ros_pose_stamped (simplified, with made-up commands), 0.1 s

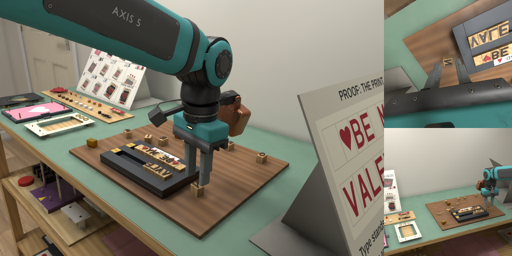R 653 -183 58, 0 0 -100, 49 87 0, 33. Camera 192 -351 351, 86 34 -37, 38 -92 3
pose: {position: {x: 0.6532, y: -0.1835, z: 0.0577}, orientation: {x: 0.253, y: 0.968, z: 0.000, w: 0.000}}
gripper: {position: 0.0327}

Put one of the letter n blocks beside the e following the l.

pose: {position: {x: 0.6531, y: -0.1832, z: 0.0569}, orientation: {x: 0.259, y: 0.966, z: -0.001, w: 0.001}}
